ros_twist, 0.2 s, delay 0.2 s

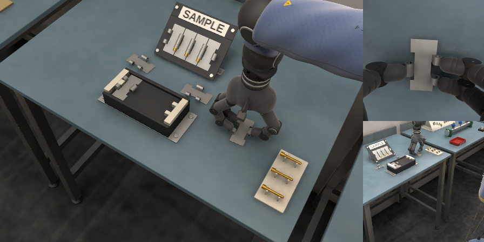R 778 -216 13, 0 1 -100, 17 99 1, 41, tips 0 -34 160, 15 30 160, -15 30 160. Camera 216 -222 776, 57 17 -81, 30 -95 1

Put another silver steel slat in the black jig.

twist: {linear: {x: -0.007, y: 0.099, z: 0.160}, angular: {x: 0.01, y: 0.00, z: -0.04}}
gripper: {position: 0.026}
thumb: {thumb_x: 0.000, thumb_y: 0.000, thumb_z: 0.000}
index: {index_x: 0.000, index_y: 0.000, index_z: 0.000}
middle: {middle_x: 0.000, middle_y: 0.000, middle_z: 0.000}
